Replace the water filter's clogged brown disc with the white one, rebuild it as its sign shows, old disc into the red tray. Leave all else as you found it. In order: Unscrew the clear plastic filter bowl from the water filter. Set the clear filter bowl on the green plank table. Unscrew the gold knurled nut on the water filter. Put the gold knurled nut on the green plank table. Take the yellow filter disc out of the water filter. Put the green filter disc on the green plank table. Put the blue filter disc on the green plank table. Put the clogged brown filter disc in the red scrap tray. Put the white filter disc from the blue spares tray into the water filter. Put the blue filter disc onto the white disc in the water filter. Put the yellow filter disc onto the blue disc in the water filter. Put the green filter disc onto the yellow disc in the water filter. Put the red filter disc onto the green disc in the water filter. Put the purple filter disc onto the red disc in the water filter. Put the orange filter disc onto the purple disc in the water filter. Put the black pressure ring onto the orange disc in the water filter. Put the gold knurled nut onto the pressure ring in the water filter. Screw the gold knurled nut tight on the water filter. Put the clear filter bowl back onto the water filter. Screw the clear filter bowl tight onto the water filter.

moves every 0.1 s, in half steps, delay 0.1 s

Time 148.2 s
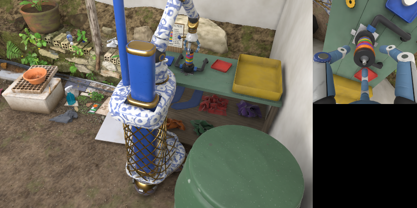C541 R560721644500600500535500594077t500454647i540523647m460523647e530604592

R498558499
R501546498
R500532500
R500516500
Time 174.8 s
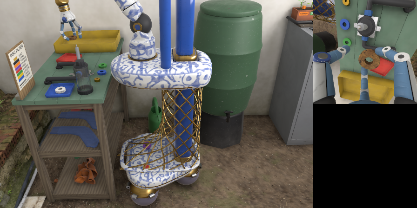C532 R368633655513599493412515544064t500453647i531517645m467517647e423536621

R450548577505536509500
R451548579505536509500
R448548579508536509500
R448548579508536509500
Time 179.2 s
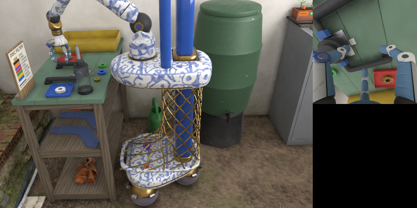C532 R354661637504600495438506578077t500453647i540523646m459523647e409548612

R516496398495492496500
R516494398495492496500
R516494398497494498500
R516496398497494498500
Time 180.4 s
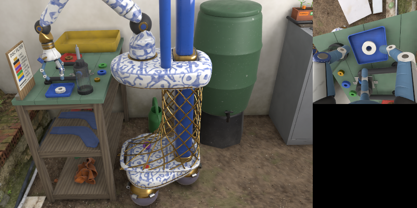C532 R364659578509599490428513568077t500453647i540523646m459523647e417541587

hold
hold
R503520502500498500500
R505544504500496500500
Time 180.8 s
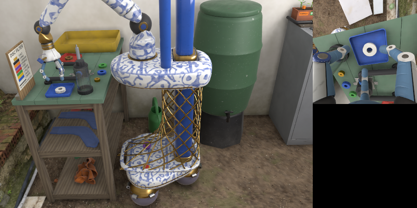C532 R364660578510599490427514567077t500453647i540523646m459523647e416542587

R506558502500494500500
R506564502500494500500
R504554501
R500538500
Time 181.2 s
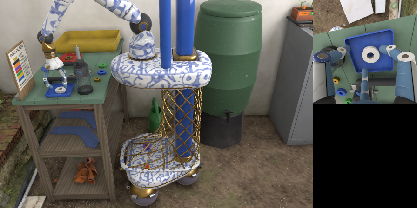C532 R365673578511599491425514564077t500453647i540523646m459523647e411548586

R500526500
R500520500
R500510500
hold
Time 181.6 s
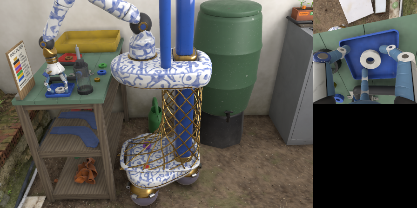C532 R365678578510599491425514564077t500453647i540523646m459523647e408551586

hold
hold
Ri491495500m510495500
hold
hold
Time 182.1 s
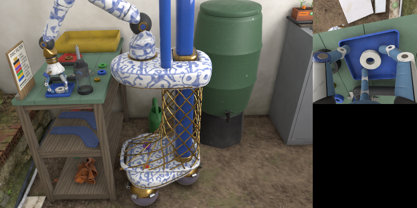C532 R365677578510599491425514564069t500453647i535520646m465520647e408551586

Ri496498500
Ri496498500m503498499
Ri494498500m504498499
Ri492497500m506497499
Ri491497500m507498499
Ri490498499m509498498
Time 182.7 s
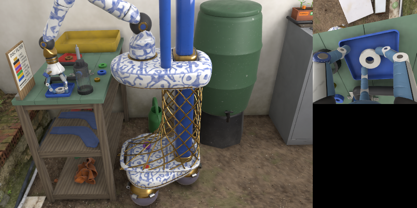C532 R365677578510599491425514564064t500453647i532517647m467517647e408551586

Ri490498498m510499498
hold
hold
R502476501500498500500
R502448501500494500500
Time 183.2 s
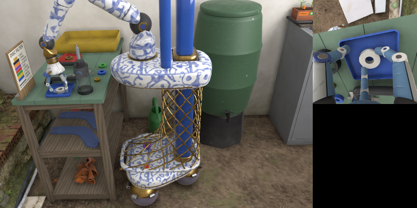C532 R365676578510599491424514564063t500453647i531517648m467517647e409549586

R500422503500488500500
R502406507501482498500
R506400518501478498500
R511402531500476500500
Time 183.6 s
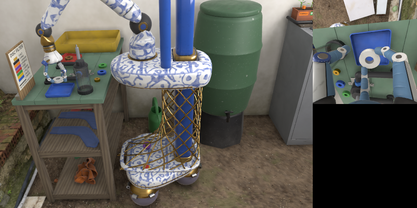C532 R366656580511599492417514554063t500453647i531517648m467517647e419539589

R516412551500476500500
R521424567501476498500
R525438581501478498500
R528448591500478497500
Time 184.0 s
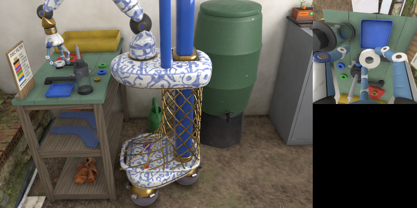C532 R370640594512599494409513539063t500453647i531517648m467517647e429530596

R528454593500478497500
R528456593501480498500
R531456593501480498500
R530456595501480498500
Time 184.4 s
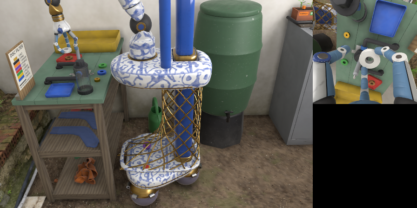C532 R376630614513599496404513523063t500453647i531517648m467517647e437525604

R527460595501478498500
R526468589501478498500
R521498567501480498500
R512528537501482498500
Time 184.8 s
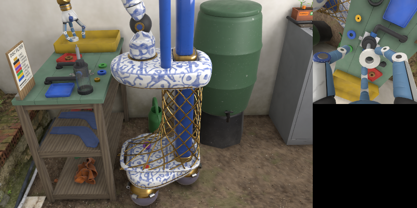C532 R382624632513599498401514508063t500453647i531517648m467517647e441523609

R503528515
R499510504502496501500
hold
hold
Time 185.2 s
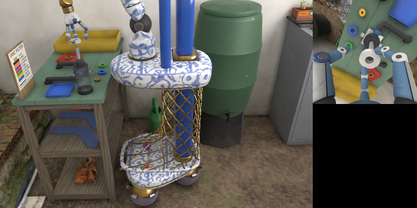C532 R382628634513599499401513503063t500453647i531517648m467517647e439524609

R497514498
R497526498
R497534498
R498538499
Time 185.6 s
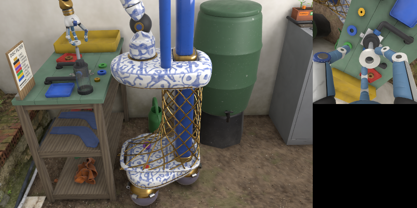C532 R382633634514599499401514503063t500453647i531517648m467517647e437525610

R499540502e475514496
R500540500
R503542500500500503500
R504544501500500510500
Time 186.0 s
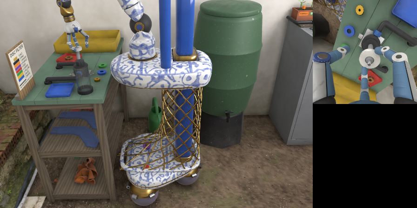C532 R382642634513599499401513503063t500453647i531517648m468517647e432528609

R504540501501500521500
R506532499501500531500
R507526498500500536500
R506528499500500538500
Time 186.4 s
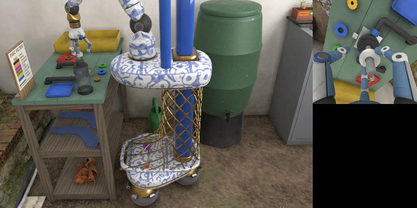C532 R382650634493600500400493503063t500453647i531517648m468518647e436526611

R506530499500500538500
R504530498500498536500
R504530501500498533500i500502499m502500500
R506530502501500528500i500503498m504501499
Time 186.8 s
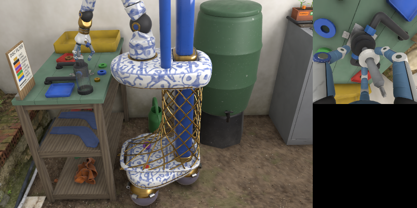C532 R383656634467594501406467502064t500453647i531517647m467518647e441526624

R502526501501500518500i500505498m505501499
R497524498i498503498m507500499
R495530496499500502500i495501498m507499499
R498532499498500499500i493498499m508498499
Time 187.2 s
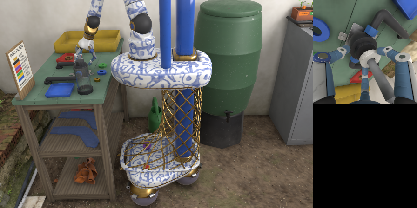C532 R383662634460592501408460503066t500453647i533521646m468519647e442531639

R500522500
R498508499
Ri497496502m501499500
Ri496494502m501498499
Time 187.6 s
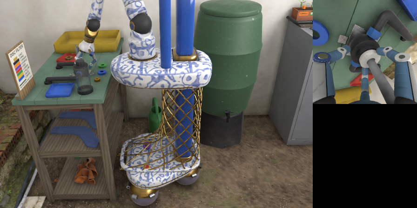C532 R383665634460592501408460503065t500453647i533520646m468518647e440533641

Ri497495502
Ri498499500m501500500
Ri500503498
Rt500499500i501504498m500501501
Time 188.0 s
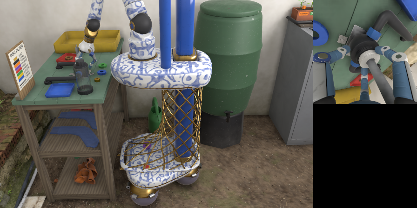C532 R383665634460592501408460503065t500453647i533517648m467518647e440533641

Rt500498500i502504498m499502500
R500500500t500496500i503503499m499502500
Rt500496500i503503500m498502500
R503486500500500497500t500498500
